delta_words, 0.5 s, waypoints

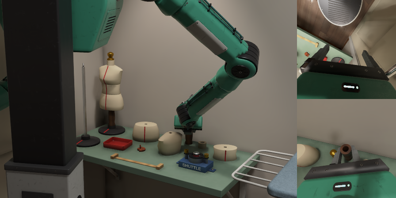R 175 597 1795, 12 56 82, 99 -1 -14, 31. L -338 461 1567, 0 100 0, -99 0 17, 110. Base. Camera 659, 0 25 97, 100 -1 0

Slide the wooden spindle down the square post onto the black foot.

R up 20 tipaway 0 close 31 L tipaway 0
